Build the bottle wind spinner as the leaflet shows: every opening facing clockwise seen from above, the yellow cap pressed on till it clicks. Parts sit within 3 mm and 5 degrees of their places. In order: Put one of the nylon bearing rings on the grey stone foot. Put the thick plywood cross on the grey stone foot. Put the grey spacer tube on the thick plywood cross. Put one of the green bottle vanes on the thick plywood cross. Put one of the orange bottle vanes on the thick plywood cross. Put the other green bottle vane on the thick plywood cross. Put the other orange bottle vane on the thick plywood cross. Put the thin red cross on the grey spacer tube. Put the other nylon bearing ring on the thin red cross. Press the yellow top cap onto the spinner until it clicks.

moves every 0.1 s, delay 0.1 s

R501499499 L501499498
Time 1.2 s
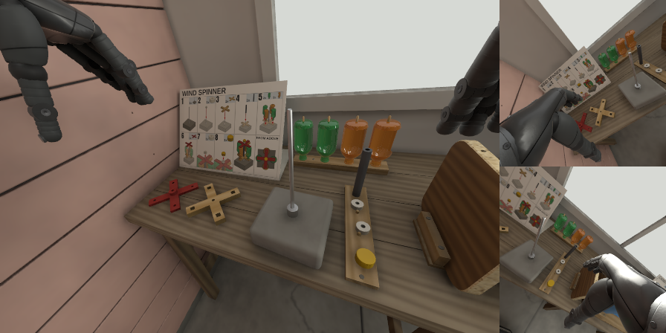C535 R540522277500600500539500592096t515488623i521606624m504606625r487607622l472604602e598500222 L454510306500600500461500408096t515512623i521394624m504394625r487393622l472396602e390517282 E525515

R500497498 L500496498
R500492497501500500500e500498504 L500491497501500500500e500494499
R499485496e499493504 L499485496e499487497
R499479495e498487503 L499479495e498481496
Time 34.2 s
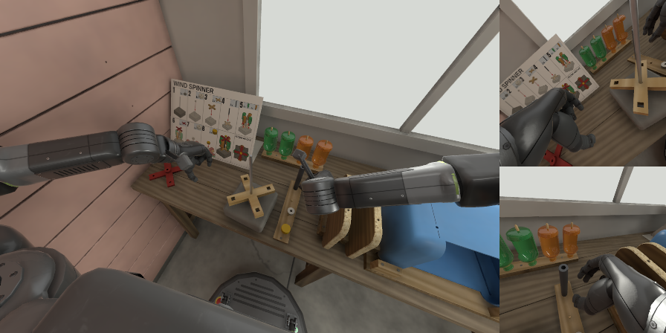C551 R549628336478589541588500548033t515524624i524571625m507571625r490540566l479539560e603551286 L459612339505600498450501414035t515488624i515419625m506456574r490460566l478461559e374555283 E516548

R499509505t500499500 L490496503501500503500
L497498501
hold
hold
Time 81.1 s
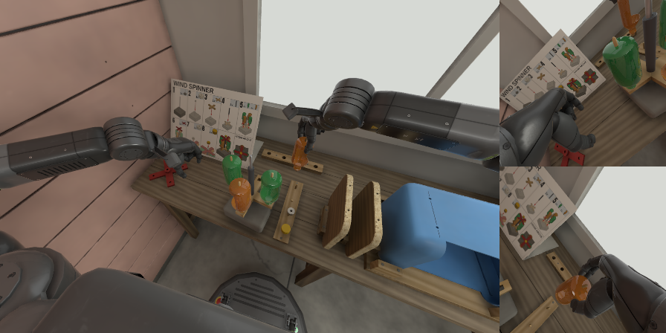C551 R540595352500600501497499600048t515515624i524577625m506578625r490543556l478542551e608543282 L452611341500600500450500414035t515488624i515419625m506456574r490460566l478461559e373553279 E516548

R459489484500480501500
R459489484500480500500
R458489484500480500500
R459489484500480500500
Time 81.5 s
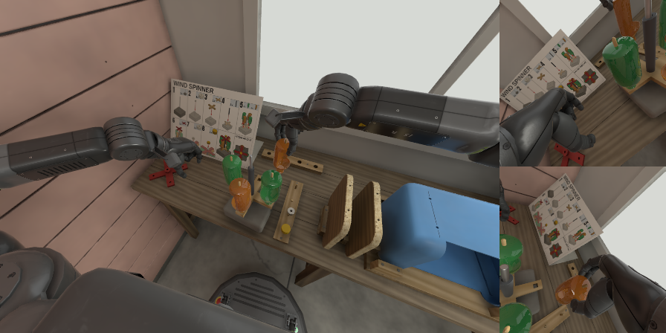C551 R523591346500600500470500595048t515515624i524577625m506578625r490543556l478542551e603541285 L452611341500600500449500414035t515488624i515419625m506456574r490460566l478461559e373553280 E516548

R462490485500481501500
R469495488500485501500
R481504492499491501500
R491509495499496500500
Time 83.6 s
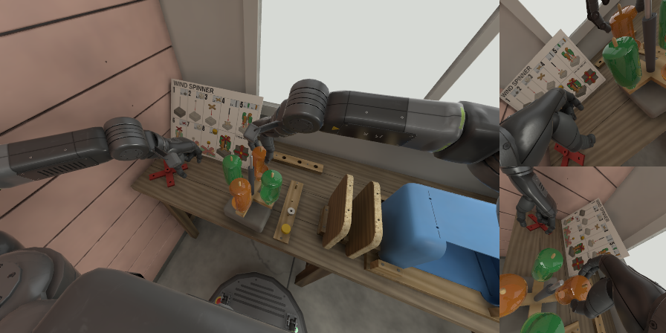C551 R508594340500600499447501585048t515515624i524577625m506578625r490543556l478542551e595543291 L452611341500600500449500414035t515488624i515419625m506456574r490460566l478461559e373553280 E516548

hold
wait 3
Lt500501500i501499500m500500501
Lt500506501i502493501m500499512
Lt500515501i505484501m499486535
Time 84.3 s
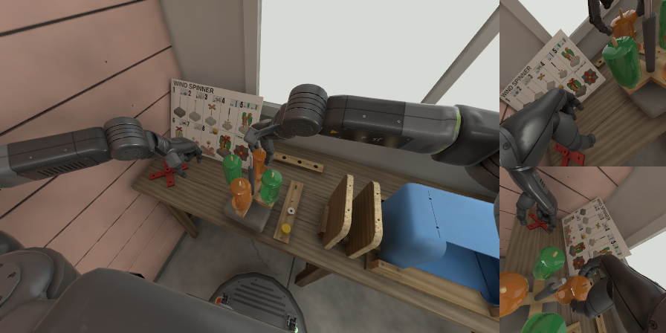C551 R508596340500600498447501585048t515515624i524577625m506578625r490543556l478542551e595544291 L452611341500600500449500414035t515488624i515418625m506456574r490460566l478461559e373553280 E516548

Lt500521499i506482500m499464547
Lt500518498i506484498m500443538
Lt500511498i505491498m501455518
Lm501473503
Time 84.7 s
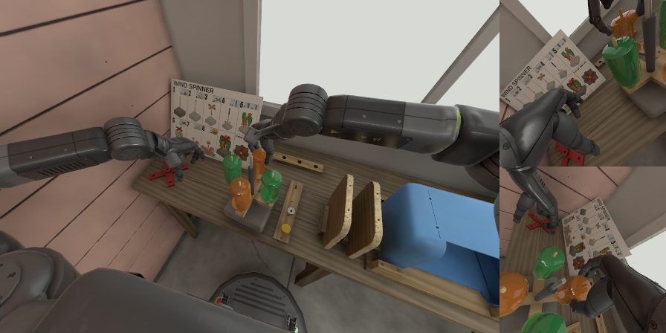C551 R508596340500600498447501585048t515515624i524577625m506578625r490543556l478542551e595544291 L452611341500600500449500414081t515507624i521399626m505425622r490460566l478461559e373553280 E516548

Lm501487499
hold
hold
Rt500508499i500496499m500496499 L494503503500497500500t500491501i500504501m500507500
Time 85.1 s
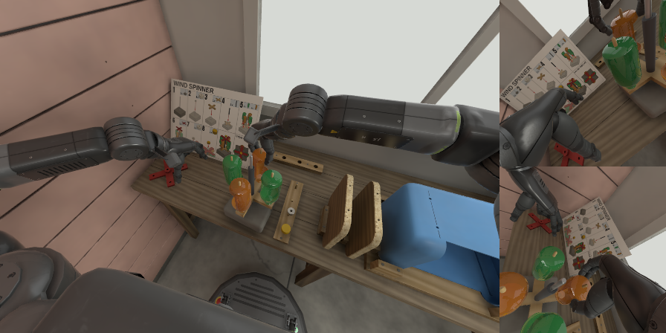C551 R508596340500600498447501585048t515515624i524577625m506578625r490543556l478542551e595544291 L452611341500600500449500414096t515512623i524395624m506395625r490460566l478461559e373553280 E516548

R501498499t500501500i500499500m500499500 L486507508500494500500t500486501i500510501m500513500
Rt500499500i500501500m500501500 L477512515500490500500t500485501i500512501m500513500
R501497499t500499500i500502500m500502500 L471516519500486500500t500487500i500512500m500512500
R501497499t500499500i500502500m500502500 L467518522501484500500t500487500i500511500m500512500
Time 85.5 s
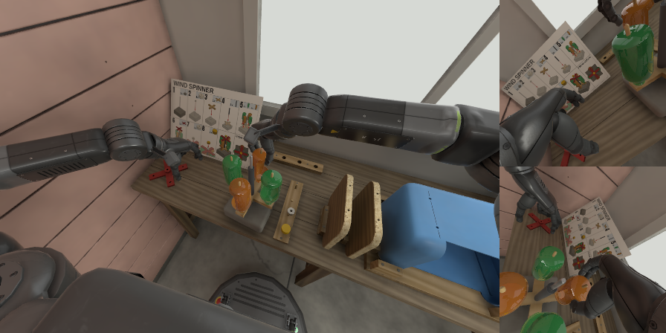C551 R508595340500600499447501585050t515513624i524578625m506579625r490543556l478542551e595544291 L447613344500600500456500410080t515499624i524404626m506405625r490460566l478461559e372553278 E516548

R501497499t500498500i500503500m500503500 L465519523501483500500t500486500i500511500m500512500
R501497499t500493500i500507500m500507500r500498502l500499502 L464519523501483500500t500487500i500511500m500512500
R501494499t500492500i500508500m500507500r500499504l501497503 L464520523500483500500t500496500i500511500m500511500
R501486499t500494500r500497505l501498505 L465519523500483500500t500498500i500505500m500505500
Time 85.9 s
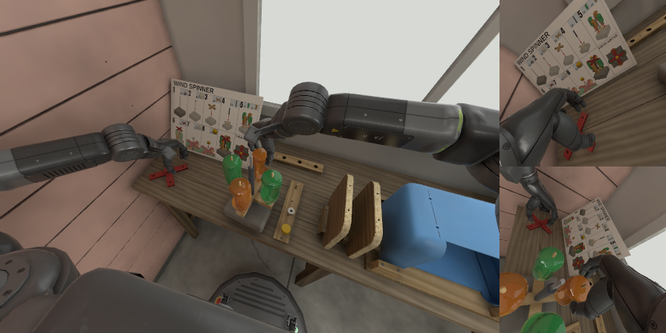C551 R508595340500600499447501585057t515511624i524582625m506583625r490543556l478542551e595543290 L434621353500600500477500403050t515484624i524418626m506419625r490460566l478461559e372554277 E516548

R502479499r500499506l500499503 L465519523500483500500t500498500i500506500m500504500
R508476496500503500500m500501500l500500502 L465519523501484501500t500498500i500502500m500501500
R516478492500506500500r500500504l500500502 L467519522501484501500t500491499i499506499m500505499r500500498l501500499
R530484486500512500500 L474518517501487501500t500499500i500502500m500501500r500500501l501500501
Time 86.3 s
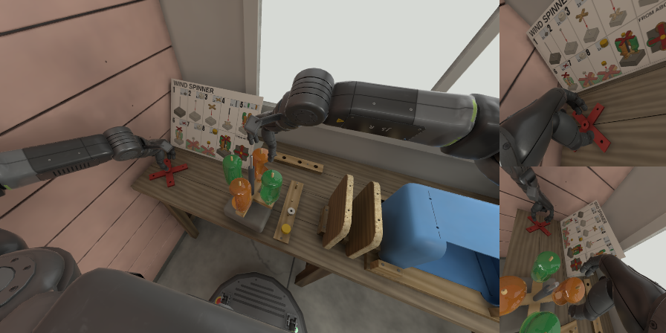C551 R509588340500600499448501586068t515505624i524588625m506588625r490540563l478539556e596540290 L419630362500600500500500400040t515481624i524426626m506426625r490460566l478461559e373555279 E516548

R540492481500517500500r500500502 L482518511500491500500i500501500r500500501
R540501476500519500500l500500502 L491517505500495500500r500500501l500500501e504502509
R534511473500520500500r500500501 L496515502i500499500
R525519471500520499500
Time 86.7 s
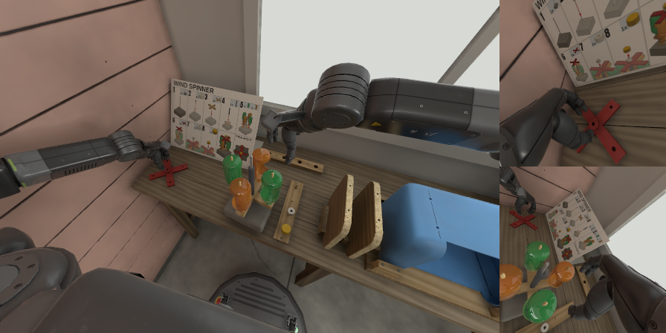C551 R522585334499600499467501594068t515505624i524588625m506588625r490540565l478539558e606537282 L411638368500600499513499401037t515479624i524428626m506427625r490460566l479461560e374558282 E516548

R519526469500520499500l501500501 L500503499
R514531468500520499500
R512535467500520500500e500512503
R510536467500520500500
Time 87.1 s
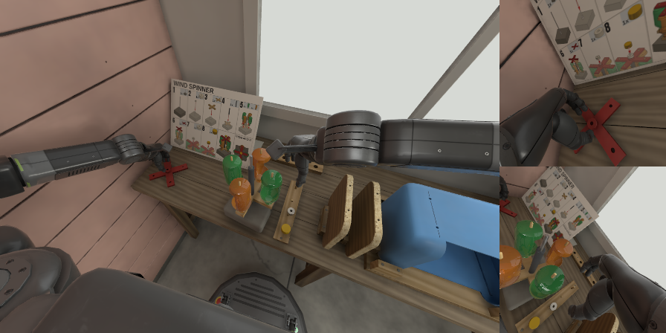C551 R530594322499600500493500600068t515505624i524588625m506588625r490540566l479539559e610540279 L411640368500600500514500401038t515480624i524427626m506427625r490460566l479461560e375558284 E516548

R508535468500518500500
R505529474500515499500
R503521481500511499500
R502511490
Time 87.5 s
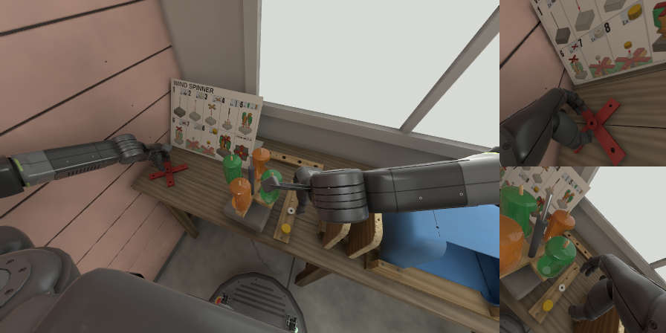C551 R533608310499600500518500598068t515505624i524588625m506588625r490540566l479539559e608546282 L411640368500600500514500401038t515480624i524427626m506427625r490460566l479461560e375558284 E516548

hold
R501500499499500500500
hold
hold
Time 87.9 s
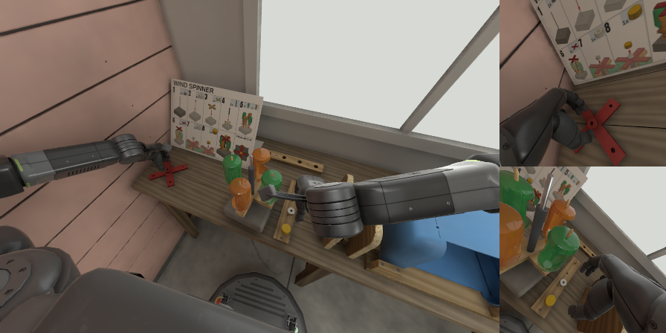C551 R534611308500600500523500597068t515505624i524588625m506588625r490540566l479539559e606549284 L411640368500600500514500401038t515480624i524427626m506427625r490460566l479461560e375558284 E516548

L500506499
L500514499
L500519499
L501517500t500497500i500503500m500502500
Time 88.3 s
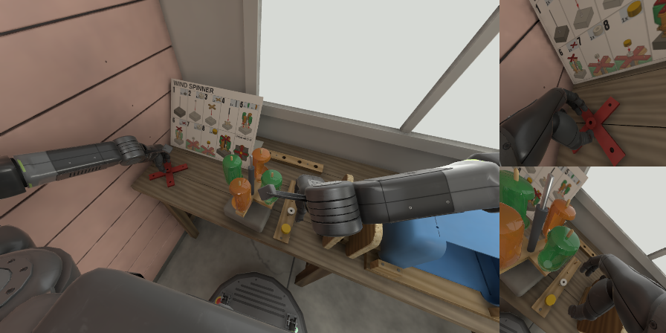C551 R533611308500600500523500597068t515505624i524588625m506588625r490540566l479539559e606548284 L411642368500600500514500401038t515480624i524427626m506427625r490460566l479461560e375558284 E516548

L501512499t500495500i500506500m500505500
L500507499t500495500
Lt500495500i500506500m500505500
R501499499 L501500499t500496500i500506500m500505500
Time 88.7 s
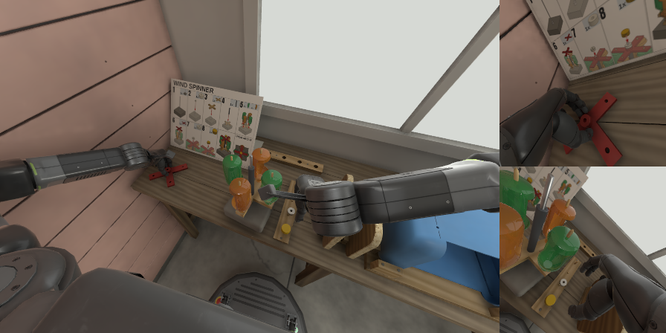C551 R533611308500600500523500597068t515505624i524588625m506588625r490540566l479539559e606548283 L410648368500600500514500401029t515476624i524432626m506431625r490460566l479461560e376560286 E516548

Lt500495500i500506500
Lt500495500i500501500m500505500
Lt500495500m500505500
Lt500500499m500505500
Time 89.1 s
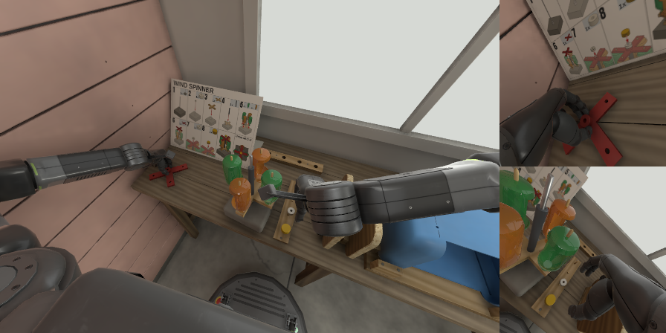C551 R533611308500600500523500597068t515505624i524588625m506588625r490540566l479539559e606548284 L410648368500600500514500401021t515472625i524436626m506436625r490460566l479461560e376560286 E516548

Lt500495499i499506499m500502499
Lt501487496i499509498m500505497r500500497l500499498
Lt502478493i499512496m500508495l501500497
L501494499t502477493r500500497l501500497
L501484499t502478493i498511497m499508497r500500497l501499497
